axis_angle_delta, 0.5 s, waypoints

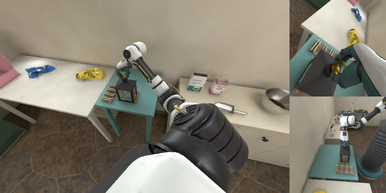R 532 -374 225, 0 -1 -100, 86 51 -1, 18, tips 16 31 123, 24 64 125, 6 63 124, -10 40 63, -21 40 58. Base. Head -47 51. Camera 44 -62 719, 43 -45 -78, -73 -69 0

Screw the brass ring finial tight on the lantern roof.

position: 0.0 0.1 0.1; rotation: 0.00 -0.01 -1.00 54.1; gripper: 0.2; thumb: 0.1 1.8 -0.5; index: -0.2 -1.0 -0.2; middle: 0.0 -0.7 -0.2; ring: 0.0 0.0 -0.6; little: 0.1 0.0 -0.4
base: 0.0 0.0 0.0
